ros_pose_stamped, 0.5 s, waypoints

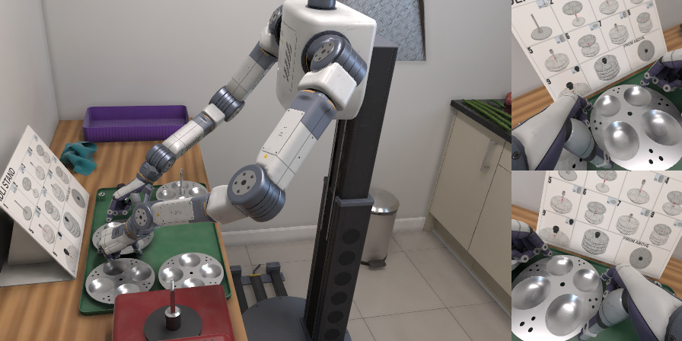R 580 -29 18, 3 36 -93, 100 -9 0, 66, tips 13 -10 124, 13 98 125, 6 43 74, -10 40 66, -22 39 59. L 591 114 19, -3 -35 -93, -100 9 0, 64, tips 11 7 124, 13 -101 125, 6 -44 73, -10 -40 65, -21 -39 58. Base. Camera 466 1201 862, -20 -86 -48, -98 19 6
right_pose: {position: {x: 0.5800, y: -0.0294, z: 0.0180}, orientation: {x: -0.725, y: -0.665, z: -0.134, w: 0.122}}
right_gripper: {position: 0.0655}
right_thumb: {thumb_x: 0.0134, thumb_y: -0.0097, thumb_z: 0.1236}
right_index: {index_x: 0.0135, index_y: 0.0983, index_z: 0.1252}
right_middle: {middle_x: 0.0062, middle_y: 0.0433, middle_z: 0.0743}
right_ring: {ring_x: -0.0097, ring_y: 0.0401, ring_z: 0.0664}
right_little: {little_x: -0.0216, little_y: 0.0390, little_z: 0.0595}
left_pose: {position: {x: 0.5909, y: 0.1144, z: 0.0190}, orientation: {x: 0.665, y: -0.725, z: 0.121, w: 0.134}}
left_gripper: {position: 0.0644}
left_thumb: {thumb_x: 0.0109, thumb_y: 0.0068, thumb_z: 0.1241}
left_index: {index_x: 0.0134, index_y: -0.1012, index_z: 0.1249}
left_middle: {middle_x: 0.0065, middle_y: -0.0439, middle_z: 0.0732}
left_ring: {ring_x: -0.0099, ring_y: -0.0401, ring_z: 0.0653}
left_little: {little_x: -0.0212, little_y: -0.0391, little_z: 0.0584}
base: {forward: 0.0000, left: 0.0000, turn_left: 0.000}

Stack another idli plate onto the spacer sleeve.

right_pose: {position: {x: 0.5792, y: -0.0264, z: 0.0189}, orientation: {x: -0.720, y: -0.669, z: -0.134, w: 0.124}}
right_gripper: {position: 0.0439}
right_thumb: {thumb_x: 0.0150, thumb_y: 0.0009, thumb_z: 0.1261}
right_index: {index_x: 0.0150, index_y: 0.0898, index_z: 0.1276}
right_middle: {middle_x: 0.0062, middle_y: 0.0433, middle_z: 0.0694}
right_ring: {ring_x: -0.0097, ring_y: 0.0400, ring_z: 0.0614}
right_little: {little_x: -0.0199, little_y: 0.0391, little_z: 0.0545}
left_pose: {position: {x: 0.5909, y: 0.1117, z: 0.0199}, orientation: {x: 0.664, y: -0.725, z: 0.123, w: 0.135}}
left_gripper: {position: 0.0438}
left_thumb: {thumb_x: 0.0147, thumb_y: -0.0041, thumb_z: 0.1256}
left_index: {index_x: 0.0147, index_y: -0.0918, index_z: 0.1274}
left_middle: {middle_x: 0.0065, middle_y: -0.0440, middle_z: 0.0674}
left_ring: {ring_x: -0.0098, ring_y: -0.0400, ring_z: 0.0598}
left_little: {little_x: -0.0203, little_y: -0.0390, little_z: 0.0546}
base: {forward: 0.0000, left: 0.0001, turn_left: 0.000}
